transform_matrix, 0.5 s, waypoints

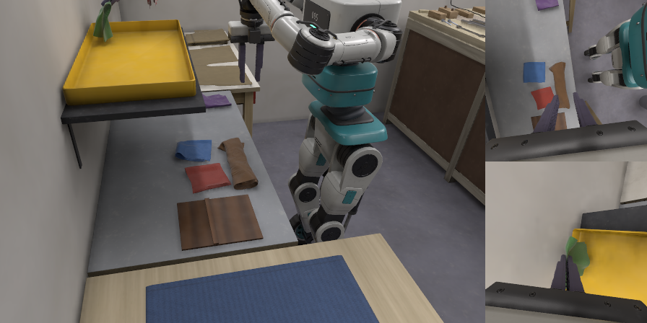R 792 -228 474, 76 -9 -64, -64 2 -77, 3. L 380 94 314, 0 -7 -100, -100 2 0, 36. Base. Camera 657 1172 756, -19 -80 -56, -97 22 1
right matrix: -0.076 -0.642 0.763 0.792 -0.996 0.017 -0.085 -0.228 0.042 -0.766 -0.641 0.474; gripper: 0.003
left matrix: -0.021 -1.000 -0.005 0.380 -0.998 0.021 -0.067 0.094 0.067 0.003 -0.998 0.314; gripper: 0.036
base: 0.000 0.000 0.000

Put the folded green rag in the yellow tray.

right matrix: -0.068 -0.699 0.712 0.732 -0.997 0.021 -0.076 -0.228 0.038 -0.715 -0.698 0.418; gripper: 0.000
left matrix: -0.021 -1.000 -0.005 0.380 -0.998 0.021 -0.067 0.093 0.067 0.004 -0.998 0.314
